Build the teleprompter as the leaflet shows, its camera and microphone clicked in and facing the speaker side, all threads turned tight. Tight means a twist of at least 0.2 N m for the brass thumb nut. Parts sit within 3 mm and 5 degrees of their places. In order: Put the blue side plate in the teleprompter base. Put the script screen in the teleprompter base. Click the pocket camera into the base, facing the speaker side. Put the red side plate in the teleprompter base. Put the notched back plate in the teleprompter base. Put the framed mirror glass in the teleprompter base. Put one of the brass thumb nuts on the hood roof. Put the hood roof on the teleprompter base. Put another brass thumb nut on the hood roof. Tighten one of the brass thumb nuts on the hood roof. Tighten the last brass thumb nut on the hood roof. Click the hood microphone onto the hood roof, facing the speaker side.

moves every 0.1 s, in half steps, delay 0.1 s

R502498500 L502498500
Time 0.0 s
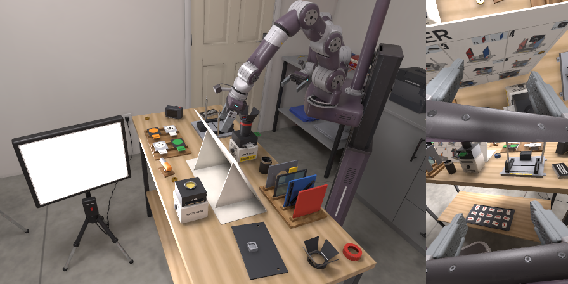C532 R620655664431535437431497573094e660566701 L515640511466594504499495600094e580536526

B500499504
B499498514
B499495528
B498492542
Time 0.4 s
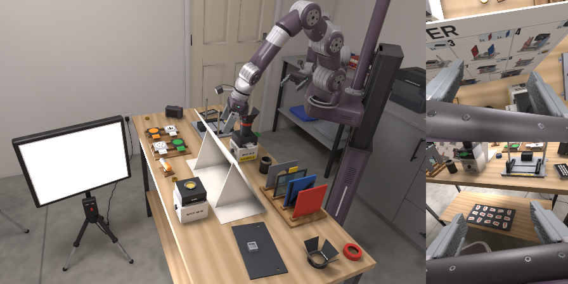C532 R618655663433535435430497571094e658566702 L517640507466594503496495600094e581536525

B498490553
R502500500 B498489563
B498488569
B497487575
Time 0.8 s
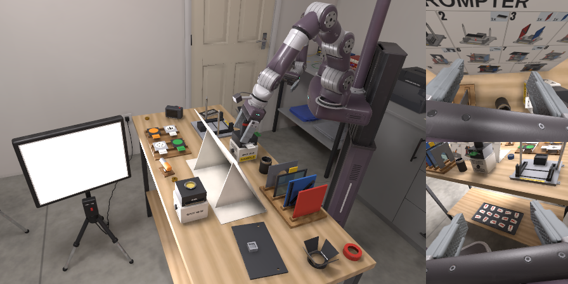C532 R606655658447535423417497556094e636566704 L536640486466594497477495597094e596536515

B497486577
B497486576
B497487572
B498489563
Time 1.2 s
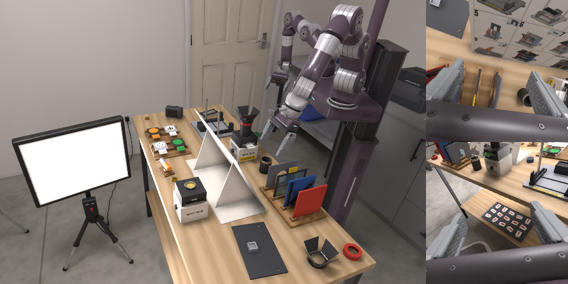C532 R594655651463535414408497539094e618566702 L560640468467594490459495591094e611536509

L502500498 B498490555
B498493542
B499495529
B500497515
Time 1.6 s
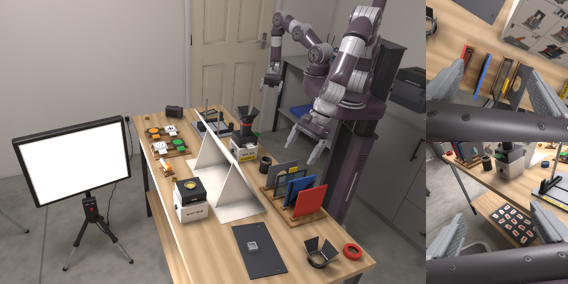C532 R587655644476535409403497525094e601566697 L580640458469594485446495584094e626536506

hold
hold
hold
hold
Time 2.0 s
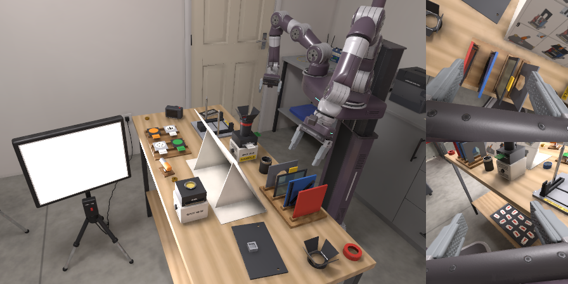C532 R586655643477535409403497523094e599566696 L582640457469594485444495583094e628536506

L504498500500500500460
L516498493496504504460
L529500486495508508460
L537504483493510511475
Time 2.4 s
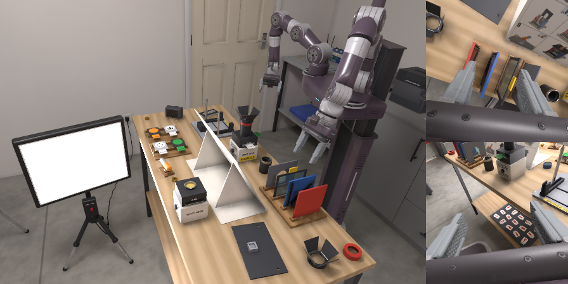C532 R586655643477535409403497523094e599566696 L584640456467593484446495584054e629536506

L539508483493512511500
L539510481491512511500
L539516481491512511500
L545532481489514513500
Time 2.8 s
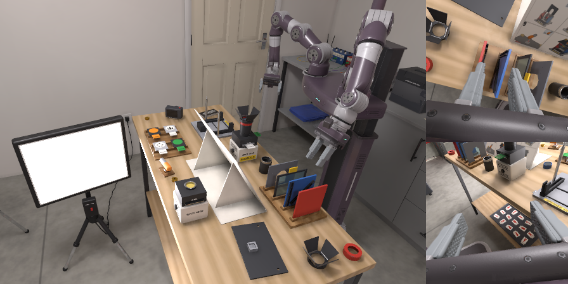C532 R586655643477535409403497523094e599566696 L591642452458589482453496588036e635538504

L549546478485516515500
L539542481487514513500
L525530488491510509500
L512516495
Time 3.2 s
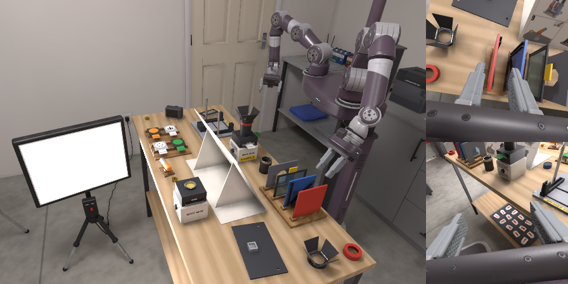C532 R586655643477535409403497523094e599566696 L600651448448583480463499593036e642547501

hold
hold
hold
L502498500
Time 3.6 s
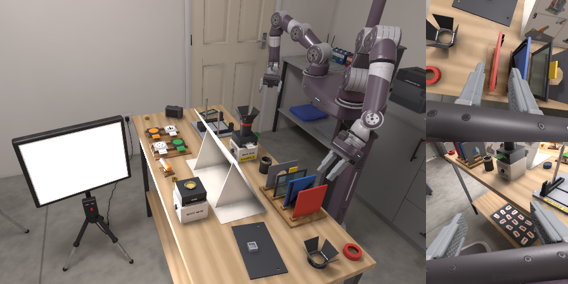C532 R586655643477535409403497523094e599566696 L600652448447582479464500593036e643549501

hold
L504498500
hold
L502498500
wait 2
L500510500
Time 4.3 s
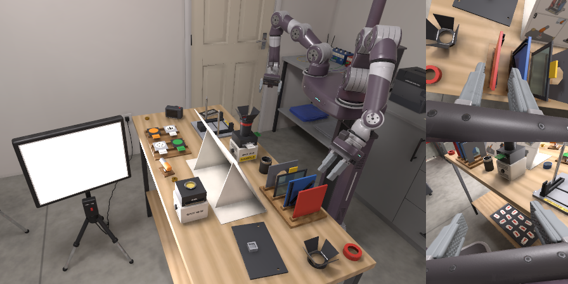C532 R586655643477535409403497523094e599566696 L601652448447582479464500593036e643549501

L496522498
L492536499
L488546497500498502500
L486548495
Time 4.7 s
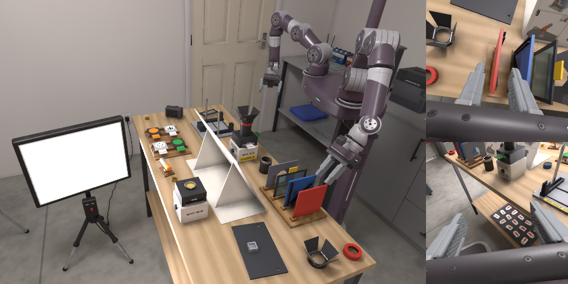C532 R586655643477535409403497523094e599566696 L599658448447582479463500593036e642553499

L484540495
L483532493
L483528493
L483526493
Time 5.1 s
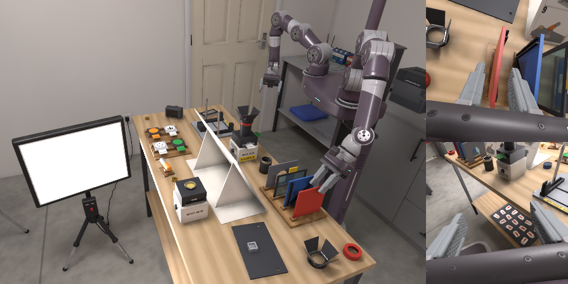C532 R586655643477535409403497523094e599566696 L596666446446582479463499593036e639560495

L484524495
L490518495
L494510496
L498504498
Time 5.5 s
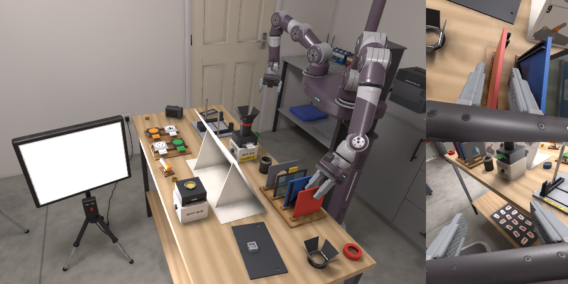C532 R586655643477535409403497523094e599566696 L592671445446582479463500593036e636566493

hold
hold
hold
L502498500500500500464
hold
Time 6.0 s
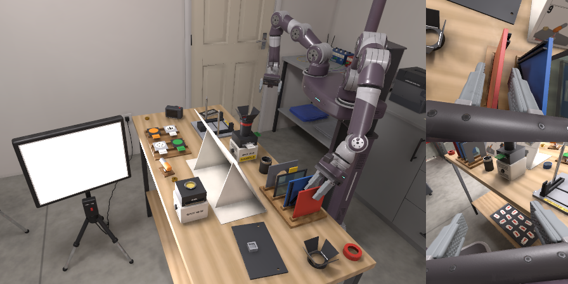C532 R586655643477535409403497523094e599566696 L592672445446582479463500593036e636566493

hold
hold
R498500500502498506479 L500494502
R492502503507494516500 L500486502
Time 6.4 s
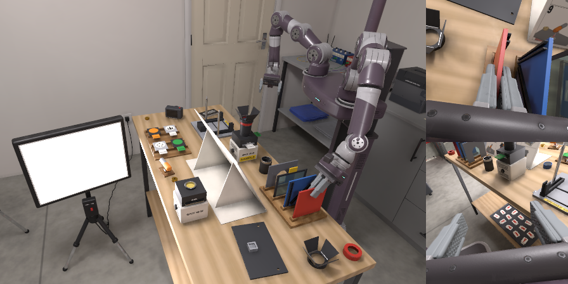C532 R586655643477535409403497523092e599566696 L592672445446582479463500593009e636566493

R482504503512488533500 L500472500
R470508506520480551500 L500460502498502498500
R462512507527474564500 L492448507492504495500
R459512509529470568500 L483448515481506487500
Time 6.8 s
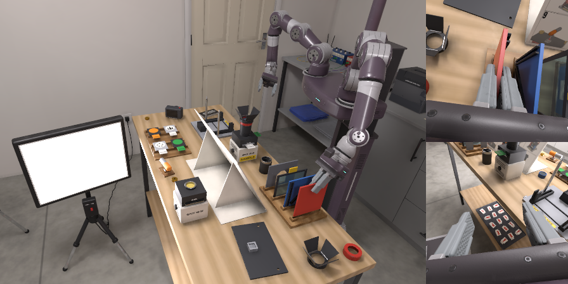C532 R581656644477539411406467510073e596566694 L592665445447582478463501593009e637562494

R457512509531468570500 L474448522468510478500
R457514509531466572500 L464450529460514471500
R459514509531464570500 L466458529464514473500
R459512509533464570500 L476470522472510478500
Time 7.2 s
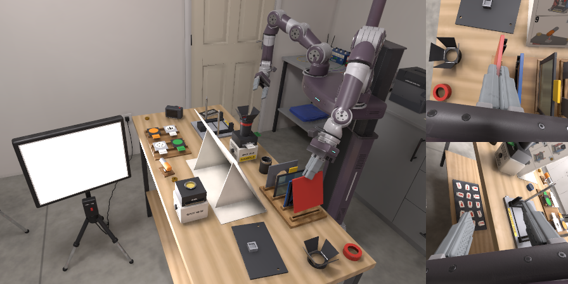C532 R570660646476548416442423473073e591564688 L585654451460583460475533591000e633554512

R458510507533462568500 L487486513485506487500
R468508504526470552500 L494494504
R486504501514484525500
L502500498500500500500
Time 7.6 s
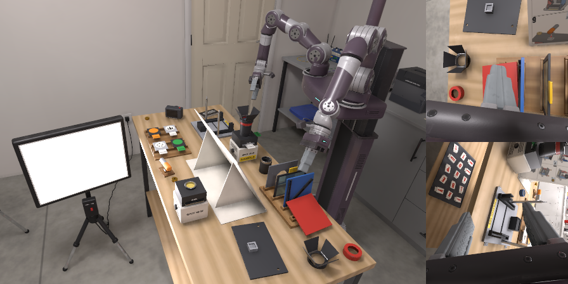C532 R564662647474554420478416451073e589564685 L583652452464582455480540589000e632553515

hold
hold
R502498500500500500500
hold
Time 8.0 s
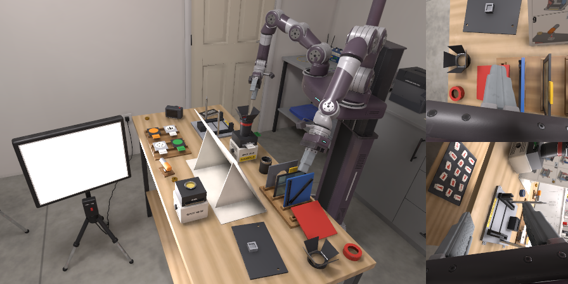C532 R563662647474554420479416450073e589563685 L583652452464582455480541589000e632553515

hold
hold
R492502503500506494500 L513500515507496508536
R480506503501514484500 L526500532515492515500
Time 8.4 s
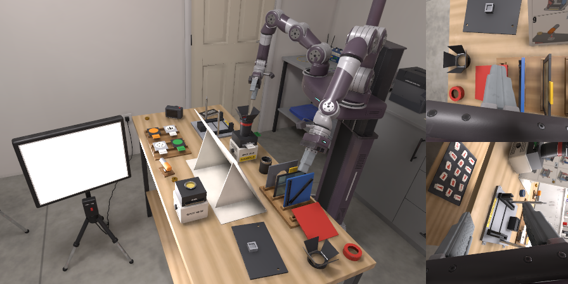C532 R563662647474554420479416450073e589563685 L583652453464582455480540589000e632553515

R464510507502524472500 L542502551524488522500
R453512509503534462500 L549502563530486528500
R445514510503542456500e489496483 L544504557528488524500e529478508
R443516512503546456500e491496485 L531502540521492516500e516478495
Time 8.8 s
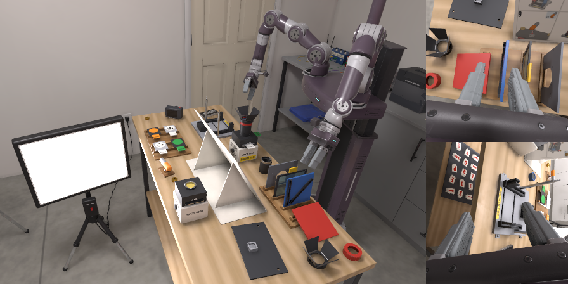C532 R555665649473561426451425456073e586563681 L591652464454582466466519592036e640552520

R443516510503546458500 L515502519513496509500e506490496
R446516508503542462500 Le502496496
R458510507502534472500
R473506508501524482500 L502500502
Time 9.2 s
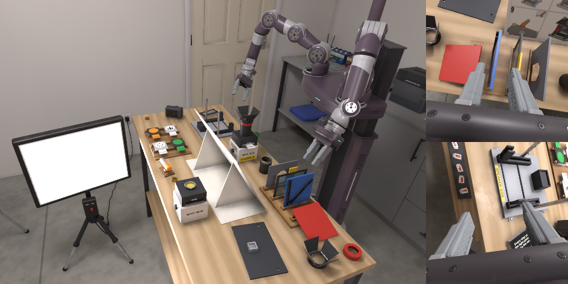C532 R542668651471571436418447478073e581563675 L594653467450581471463511592036e642549519

R488502505499512492500
hold
hold
hold
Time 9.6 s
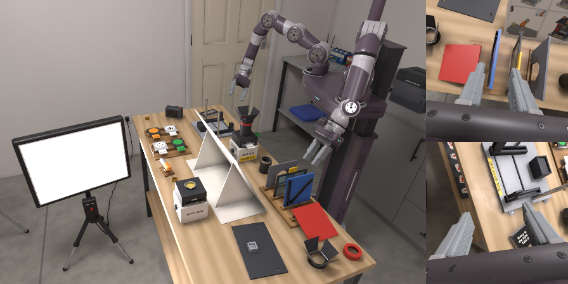C532 R540669652470572438415450483073e580564674 L594653468450581471463511592036e642549520

hold
hold
hold
R504498500
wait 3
L502508496
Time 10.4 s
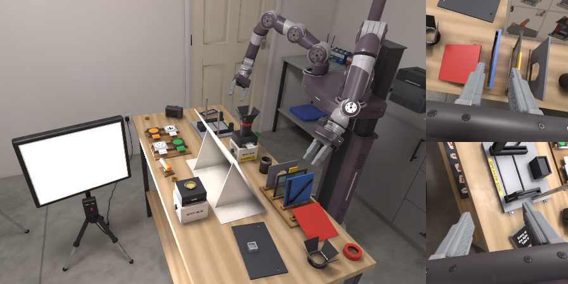C532 R540669652470572438415450482073e580564674 L594653468450581471463511592036e642549520

Re502500500 L498520494e491514485
L493534490e484522475
L489542487e482530471
Re500500498 L487542485500500498500e482534473
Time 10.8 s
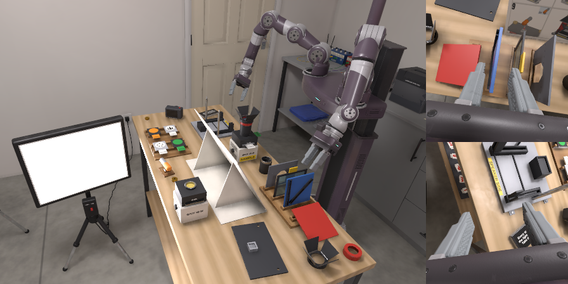C532 R540669652470572438415450482073e580564674 L592658466450582471463510592036e640552516

L487536487e482530477
L487532489
R504498500 L485528491
L485524491
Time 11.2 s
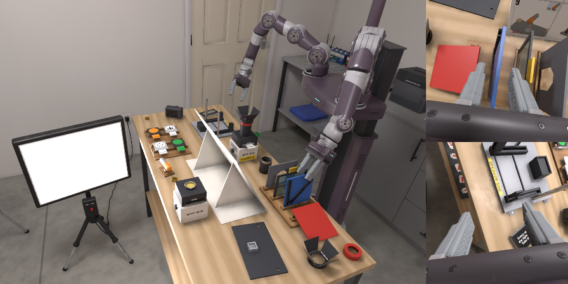C532 R540669652470572438415450482073e581564674 L588667463451582471463511592036e635560510

L487522493
L491516493
L496510494
hold
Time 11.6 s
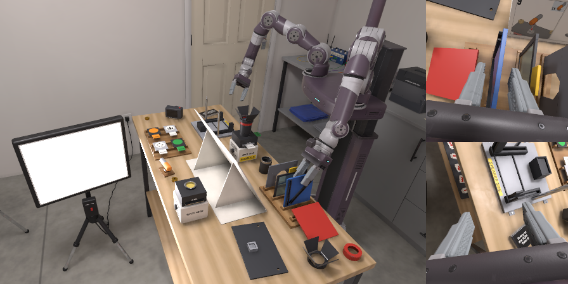C532 R540669652470572438415450482073e581564674 L586671462451582471463511592036e633563509

hold
L502498500
hold
L500498500500500500464
hold
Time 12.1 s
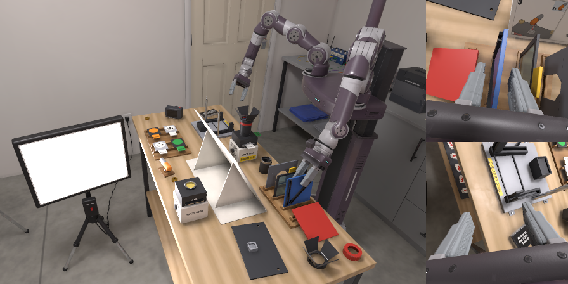C532 R540669652470572438415450482073e581564674 L586671461451582471463511592036e633564509

hold
hold
R502498500502500502500
R498500500505492508500 L504490500
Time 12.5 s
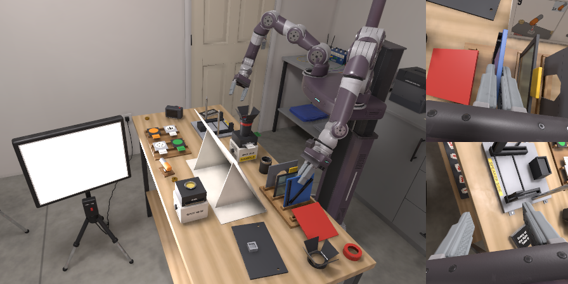C532 R540669652470573438415450482073e581564674 L586671461451582471463511592009e633564509

R494500502509482515500 L504480500
R490502503518466529500 L502462500
R484504503525454540500 L502444500498498502500
R482504503527446546500 L502424500496496502500
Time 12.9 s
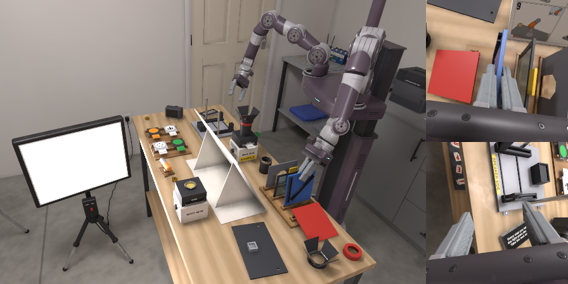C532 R539669652470574440429440463073e580564673 L586666461451582470463511592009e634561509

R482504505530442548500 L502410498494492504500
R480504505532438550500 L500396498492488507500
R480504505532438548500e496504496 L500386498490486507500e521426547
R480504505531440546500e491506493 L500382498489486509500e521424547
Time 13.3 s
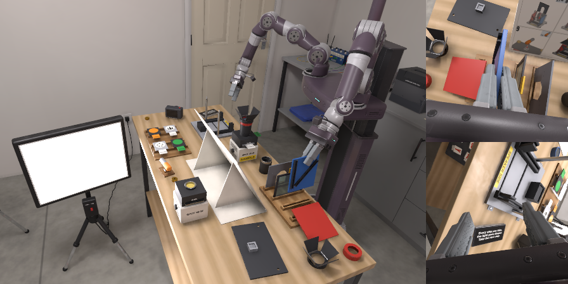C532 R533671653469576443483437424073e579565671 L586643461451578462455515588009e639544520

R480504503531440546500e498502494 L500382498491486509500e521426545
R482504503531438546500 L496384504493486509500
R482504503531436546500 L495386512495488508500
R482504503533436544500 L490390527495492510500
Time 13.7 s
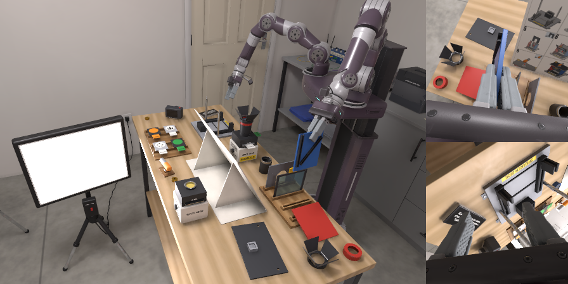C532 R530672654468578447532456416073e578566670 L585622462451573453446517583009e643533527

R482504503533436544500 L483394541495498510500
R484504503533438542500 L474412560497502510500
R486504503533436540500 L467430577501508510500
R484502503533436540500 L463450591503512510500
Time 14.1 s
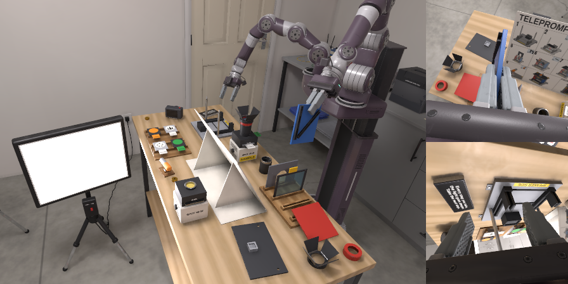C532 R526673655467581451576492436073e577568668 L581602472446568450444515581009e650522539

R486502503533434540500 L459468601505516508500
R484502505533434540500e490500495 L458482609504520506500
R484502505533434538500 L456492613506522504500
R486504503533432538500 L454498614508524503500
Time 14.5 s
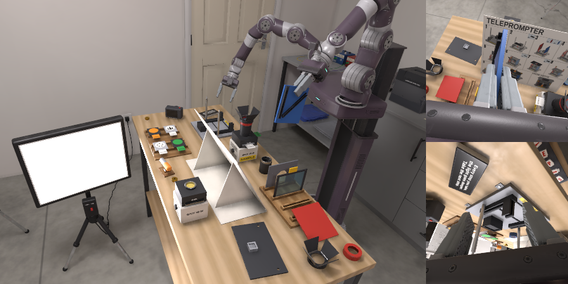C532 R522675656467583455594531488073e575569667 L572596496438567460454511588009e660519547

R484502503535432538500 L456500613508524503500
R484502501535432536500 L456502615510524501500
R484502501535434534500 L458502613510522499500
R484504503535432534500 L458504615510522497500
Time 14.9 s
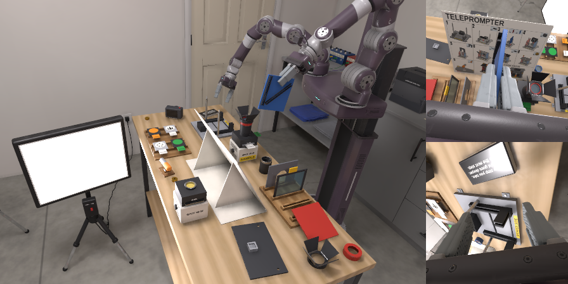C532 R518676656466585460575550543073e574570665 L562596520432569474469505595009e660519545

R482504503535432534500 L460506613508522497500
R482504503534430532500 L460512613508520495500
R482504503534430530500 L464524609507516491500
R480504503534432530500 L467540599507512487500
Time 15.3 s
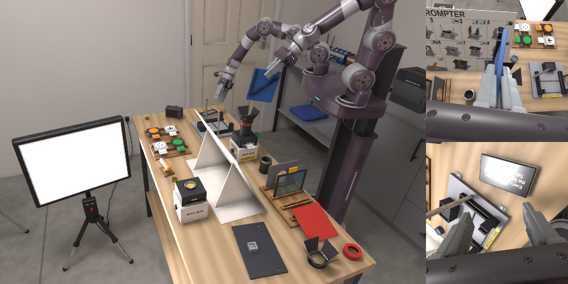C532 R514677657466587464537548580073e573571663 L555598540432572485480502598009e654519544

R480504503534430530500 L470558588505508484500
R480502503536430529500 L479574570503504482500
R480502503536430527500 L488580551503500484500
R482502503534432526500 L494566531501498490500
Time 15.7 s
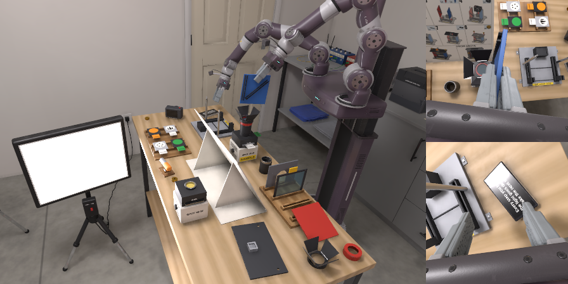C532 R509678658465588469483526595073e572574662 L549611557441580489484502599009e638521549

R484502503530438522500 L501548514502498494500
R486502501523452516500 L502550502504498494500
R496502496500500500500 L496502494500500500500
L489500493
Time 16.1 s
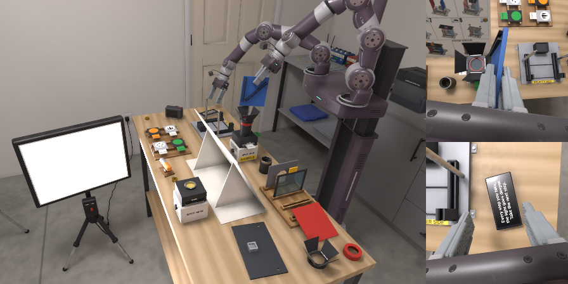C532 R507678659464589472445504584073e571577660 L550614561443581487483504598011e632523552

hold
hold
hold
L506494502
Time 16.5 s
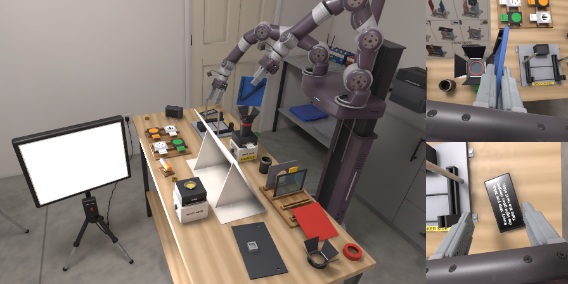C532 R507679659464589471452509588073e571576661 L548614560442580487483503598010e633523551

L502490500
L500486498
R502498498 L502476498
L504466498
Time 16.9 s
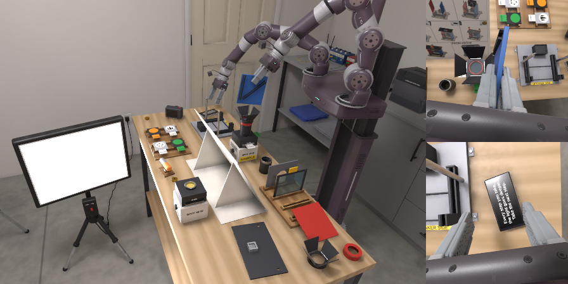C532 R507679659464589471453509588073e571576661 L548612560442580487483503599010e634522551

L504458500
L504460500
L504470498
L502480498
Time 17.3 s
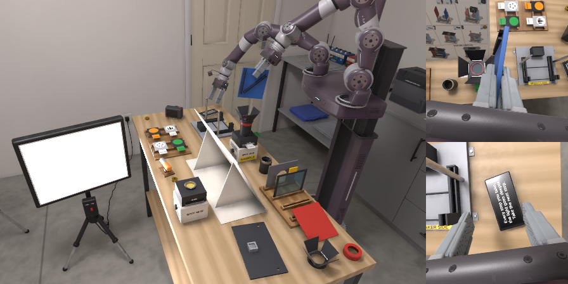C532 R507679659464589471453509588073e571576661 L548604560442580487483503599010e638520550

hold
L502496498
hold
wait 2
R500498498504492504500
